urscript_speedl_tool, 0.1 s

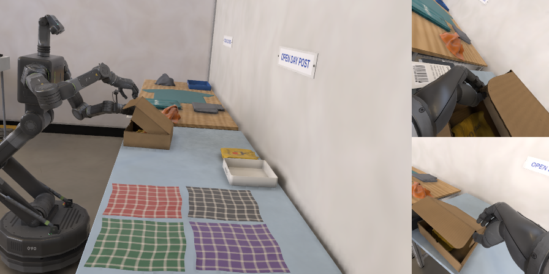R -372 388 1999, 16 87 47, 90 -33 30, 24, tips 15 27 124, 21 67 125, 4 66 125, -13 67 121, -28 68 109. L -330 534 2301, 96 15 -25, -25 0 -97, 0, tips 16 -38 124, 23 -52 126, 4 -52 124, -13 -49 121, -28 -49 109. Base. Camera 674, 3 28 96, 100 -10 0

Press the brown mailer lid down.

speedl(in_tool([0.047, 0.071, 0.045, 0.42, -0.23, -0.40]), a=5) # right
rq_move(191) # right
set_thumb([0.000, 0.000, 0.000]) # right
set_index([0.000, 0.000, 0.000]) # right
set_middle([0.000, 0.000, 0.000]) # right
set_ring([0.000, 0.000, 0.000]) # right
set_little([0.000, 0.000, 0.000]) # right
speedl(in_tool([0.000, 0.000, 0.000, 0.00, 0.00, 0.00]), a=5) # left
rq_move(254) # left
set_thumb([0.000, 0.000, 0.000]) # left
set_index([0.000, 0.000, 0.000]) # left
set_middle([0.000, 0.000, 0.000]) # left
set_ring([0.000, 0.000, 0.000]) # left
set_little([0.000, 0.000, 0.000]) # left
set_base([0.000, 0.000, 0.00])
